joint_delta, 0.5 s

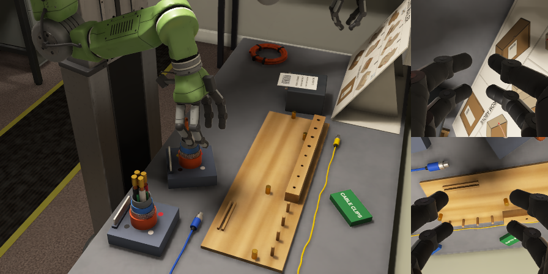R joints -9 -46 34 126 40 -121 -44, 319 -163 991, 27 2 -96, -8 100 0, 60, tips 19 -38 147, 18 38 147, -18 38 147, -18 -38 146. L joints 54 38 -27 103 118 150 -81, 354 574 978, 0 0 -100, 82 58 0, 15, tips 18 16 147, 18 -15 147, -18 -15 147, -18 15 147. Torso joints 847. Base. Camera 794 -866 1626, -45 66 -61, 83 56 0

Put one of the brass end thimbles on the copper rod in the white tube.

R538578543370500451664501t500500500i500500500m500500500r500499500 L500500500500500500500501t500501499i500500500m500500500r500500500 B500500500
